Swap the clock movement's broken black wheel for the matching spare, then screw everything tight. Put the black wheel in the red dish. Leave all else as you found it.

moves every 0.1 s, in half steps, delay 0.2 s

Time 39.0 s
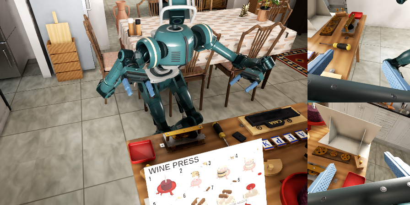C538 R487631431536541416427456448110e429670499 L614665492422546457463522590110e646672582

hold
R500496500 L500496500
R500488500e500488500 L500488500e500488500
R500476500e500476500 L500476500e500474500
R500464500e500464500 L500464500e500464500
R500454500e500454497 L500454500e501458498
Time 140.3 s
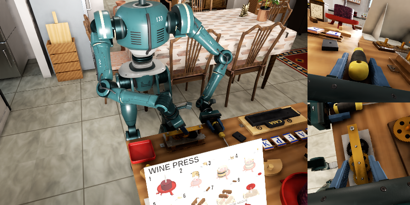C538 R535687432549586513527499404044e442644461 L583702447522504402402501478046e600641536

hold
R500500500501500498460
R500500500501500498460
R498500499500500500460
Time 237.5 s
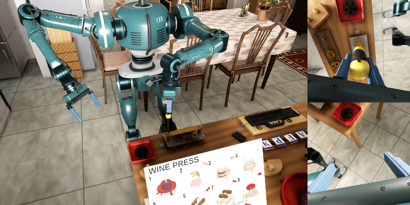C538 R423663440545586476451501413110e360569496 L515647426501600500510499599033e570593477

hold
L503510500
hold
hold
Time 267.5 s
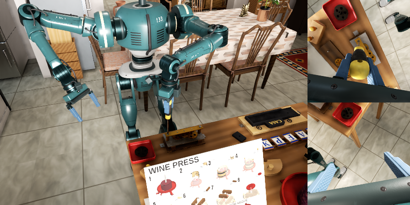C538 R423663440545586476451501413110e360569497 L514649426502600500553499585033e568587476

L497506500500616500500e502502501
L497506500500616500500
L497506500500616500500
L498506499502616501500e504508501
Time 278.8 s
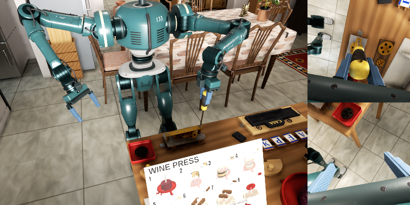C538 R423663439545586476451501413110e360569496 L555646438500600499543499410033e600587498

L499498502498386499500
L500500500500384500500
L500500500500386500500e498494499
L503500500500386500500
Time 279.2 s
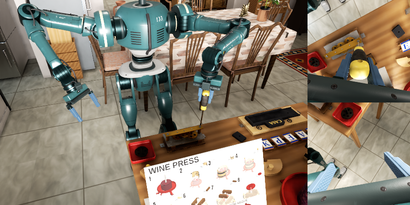C538 R423663440545586476451501413110e360569496 L555646438501600500596499471033e599587498

L499498502498384499500
L502500501500386500500
L502500501500386500500e498492499
L502500501500384500500
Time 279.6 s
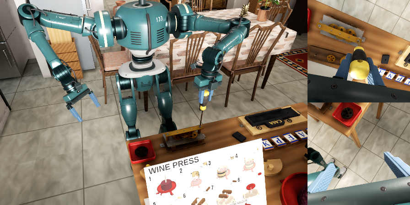C538 R423663440545586476451501413110e360569496 L555646438501600500586500551033e599586498

L499498502498386499500
L500500500500392500500
L500502500500418500500
L500504500500448500500
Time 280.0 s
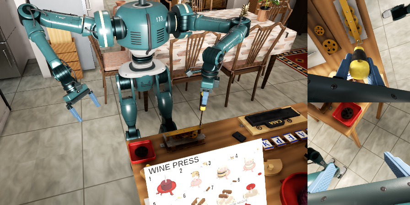C538 R423663439545586476451501413110e360569496 L555646438500600500521500598033e599585498

L500506500500476500500
L500508500500494500500
L500510500500512500500e498496499
L500508500500524500500
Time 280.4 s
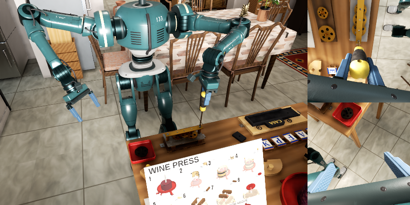C538 R423663440545586476451501413110e360569496 L555647438500600500488500599033e599586498

L500506500500520500500
hold
hold
L500506500500516500500
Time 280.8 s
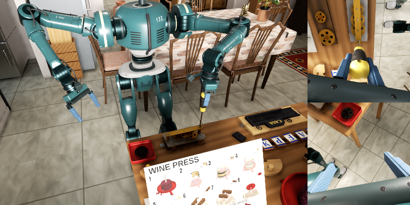C538 R423663440545586476451501413110e360569496 L555648438500600500499500600033e599585498

L500506500500538500500
L500506500500570500500
L500506500500598500500
L500506500500612500500e500500500
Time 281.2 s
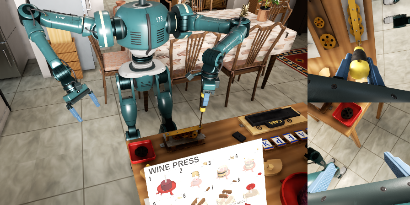C538 R423663440545586476451501413110e360569496 L555648438500600500518500598033e599586498

L501506498502618501500
L501506498502618501500
L499506502500616500500
L499506502500616500500e500502500
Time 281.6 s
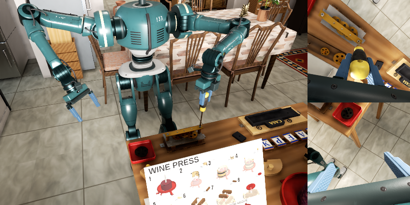C538 R423663440545586476451501413110e360569496 L555648437500600500583500556033e599586498

L497506500501616498500
L499506502501616498500
L500506503500616500500e502504501
L502506501502618501500
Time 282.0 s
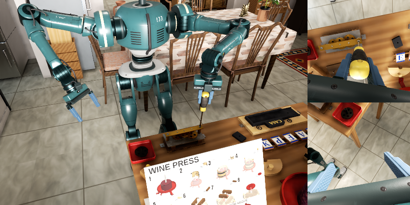C538 R423663440545586476451501413110e360569496 L555648437501600499597499477033e599587498

L501506498503618500500
L500506500501616498500e500502500
L503506502500616500500
L503506502500618500500
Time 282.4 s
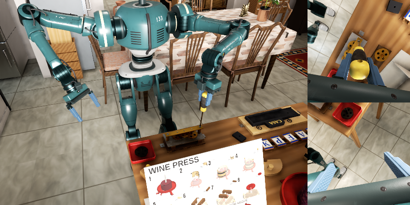C538 R423663440545586476451501413110e360568496 L555648437500600500540500408033e599588498

L503506502500616500500e500502500
L504506501500616500500
L502506504498618499500
L503506502498618499500e502504501
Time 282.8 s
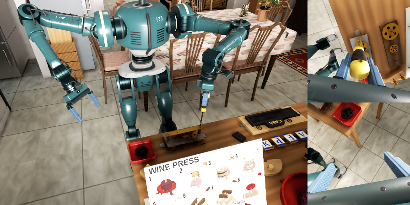C538 R423663440545586476451501413110e360569496 L555648438499600499469499405033e600588498

L501506498501616498500
L501508498501614498500
L502506501498608499500e500500500
L504496501499556502500
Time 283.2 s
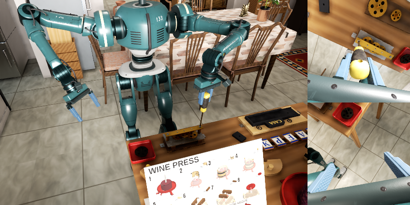C538 R423663440545586476451501413110e360568496 L555648438500600500409500459033e600589498

L501488498500494500500
L501486498500438500500
L499492502498404499500
L502500501500388500500e500496500
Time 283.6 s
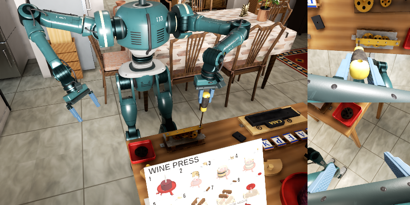C538 R423663439545586476451501413110e360569496 L555647438500600500402500483033e600588498

L500500500500386500500
L498500499500384500500
L497500498501386498500e497492498
L498500496501386498500
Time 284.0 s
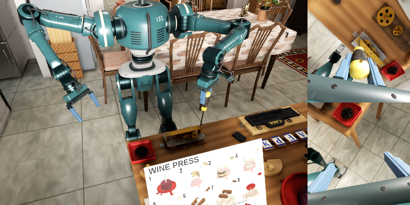C538 R423663439545586476451501413110e360568496 L555646438500600499444499417033e600587498

L501498498500384500500
L500500500500386500500
L500500500500386500500e498494499
L497498500498386499500
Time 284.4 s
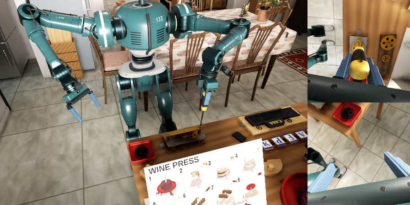C538 R423663440545586476451501413110e360569496 L555647438500600500533500406033e599587498

L500498500498384499500
L503500500500386500500
L502500501500384500500e498494499
L500500500500384500500
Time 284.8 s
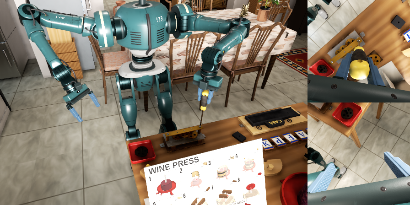C538 R423663440545586476451501413110e360569496 L555646437501600499592499461033e599586498

L500500500500386500500
L501500498500384500500e498496499
L503500500500384500500
L501498498500386500500
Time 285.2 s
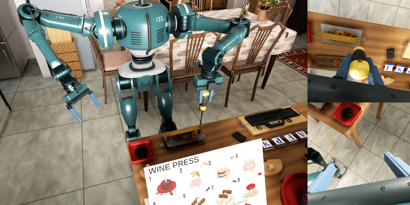C538 R423663439545586476451501413110e360569496 L555647438501600500595499532033e599586498

L502500501500386500500e498492499
L502500501500386500500
L498500503498390499500
L498502503498416499500
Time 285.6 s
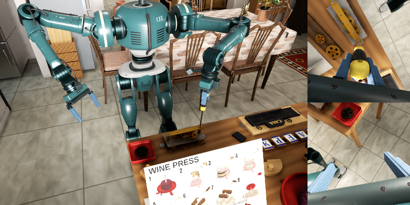C538 R423663440545586476451501413110e360569496 L556647437500600500541499591033e599585498

L500504500500450500500
L500506500500476500500
L500508500500494500500
L500508500500512500500
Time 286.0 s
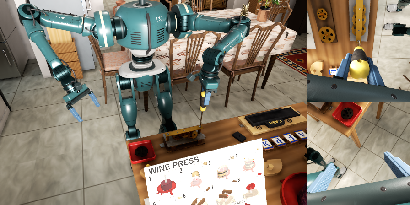C538 R423663440545586476451501413110e360569496 L555647438500600500489500599033e599584498

L500508500500524500500
L500506500500520500500
hold
hold
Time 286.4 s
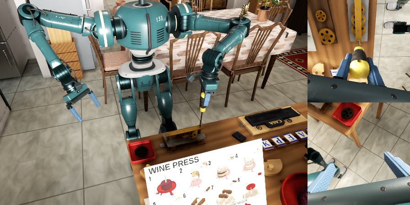C538 R423663440545586476451501413110e360568496 L555648438500600500498500600033e599585498

L500506500500516500500
L500506500500536500500e498496499
L501506498502570501500
L501506498502598501500
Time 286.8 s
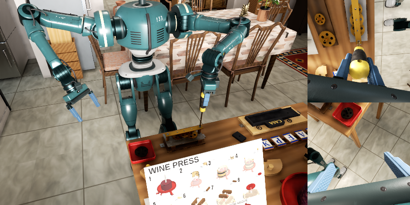C538 R423663440545586476451501413110e360569496 L555648438500600500507500600033e599585498

L499506502500614500500
L499506502500616500500e500502500
L501508498502616501500
L501508498502616501500
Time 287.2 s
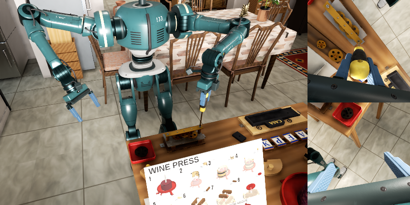C538 R423663440545586476451501413110e360569496 L555648438501600499569500572033e599586498

L499508502500618500500e500502500
L499508502500616500500
L497508500501616498500
L499508502501618498500
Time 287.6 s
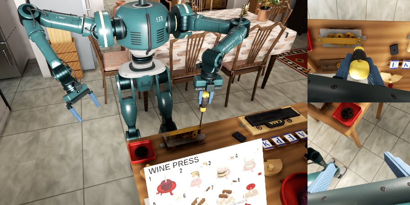C538 R423663440545586476451501413110e360569496 L555648437500600499599499488033e599586498

L500508503500618500500e502502501
L503508500502616501500e502502501
L503508500502616501500e502504501
L503508502500618500500e502506501
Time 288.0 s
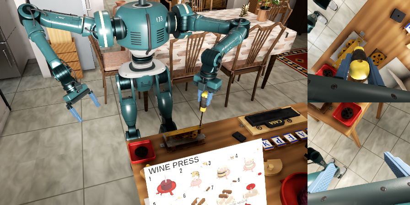C538 R423663440545586476451501413110e360569496 L555648438500600499566499425033e599587498

L502508501500616500500e502506501
L503508500500616500500e500502500
L503508500500618500500
L500508503498616499500
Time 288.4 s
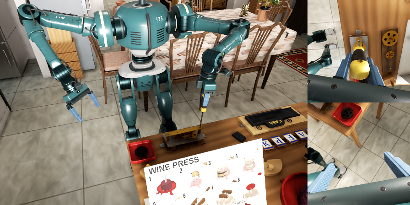C538 R423663440545586476451501413110e360569496 L555648438500600500488500401033e599587498

L502508501498616499500
L503508500500616500500e500502500
L503508500500618500500e500500500
L501506498500608500500e500502500
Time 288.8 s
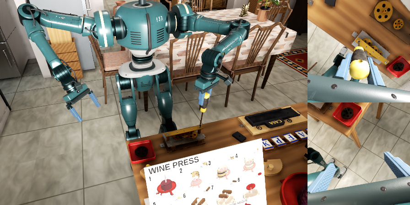C538 R423663440545586476451501413110e360569496 L555648438500600500419500442033e599588498

L501498498500554500500
L503488500499494502500
L502486501497438500500
L499492502498404499500
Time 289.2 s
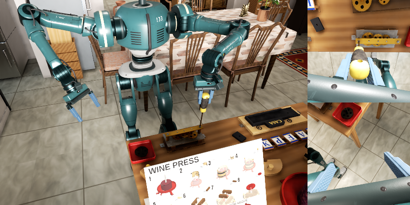C538 R423663439545586476451501413110e360569496 L555648438500600501400500492033e599588498

L498500499501388498500e498494499
L497502498501384498500
L501500498500384500500
L499498502498386499500e498492499
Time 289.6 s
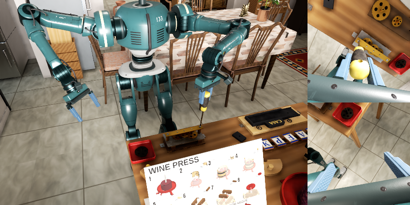C538 R423663439545586476451501413110e360568496 L555647438500600500428500431033e600587498

L499498502498386499500
L501498498500386500500
L500502500500384500500
L500500500500384500500e498496499
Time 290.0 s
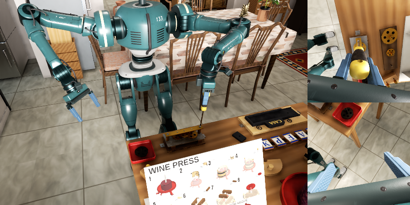C538 R423663440545586476451501413110e360568496 L555647438501600499502499400033e599586498

L500500500500386500500
L501498498500386500500e497490498
L501500498500384500500
L501498498500386500500
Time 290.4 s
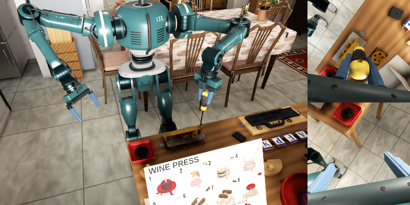C538 R423663440545586476451501413110e360568496 L555647438501600499575499434033e599586498

L501500498500384500500
L503500500500384500500e498492499
L502500501500384500500
L499498502498386499500
